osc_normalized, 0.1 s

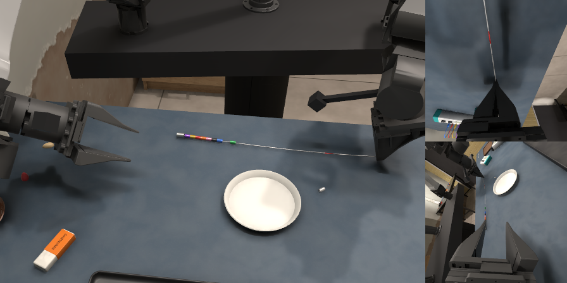R 464 -266 86, -12 87 -48, 65 -30 -70, 42. L 430 154 14, 12 31 -94, -98 20 -6, 0. Camera 913 -154 525, -72 3 -70, 3 100 1

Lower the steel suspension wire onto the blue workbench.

[0.000, 0.000, 0.000, 0.000, 0.000, 0.000, -0.11, 0.005, 0.011, 0.010, -0.004, -0.009, -0.001, 1.00]
